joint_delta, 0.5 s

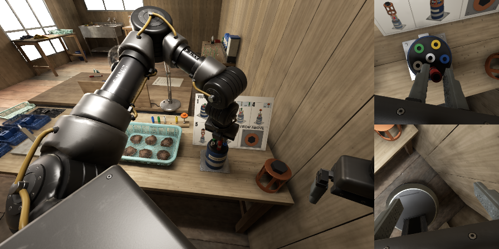R joints 159 4 -122 131 -47 36 -158, 370 -125 359, 19 -23 -95, 6 -97 25, 110. L joints 119 26 -117 126 -70 -8 15, 511 201 214, 38 5 -92, 14 -99 1, 22. Torso joints 669. Head 40 41. Camera 115 55 633, 58 49 -65, 64 -76 0

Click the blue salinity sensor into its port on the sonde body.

R500499501499500501500500 L547569511496479553440506
